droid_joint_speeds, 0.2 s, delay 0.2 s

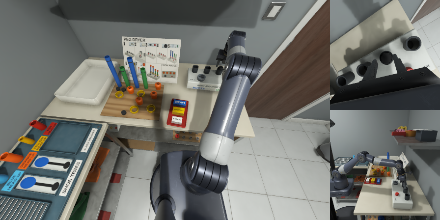R joints 21 60 31 0 69 0, 728 -250 145, 32 -12 -94, -36 -93 0, 45. Torso joints 480. Base. Head 0 56. Camera 13 152 643, 56 0 -83, 0 -100 0

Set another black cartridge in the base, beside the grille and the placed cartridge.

[-0.22, -0.48, 0.88, 0.01, -0.40, -0.03, 0.59, 0.000, 0.000, 0.000, 0.00, 0.00, 0.00]
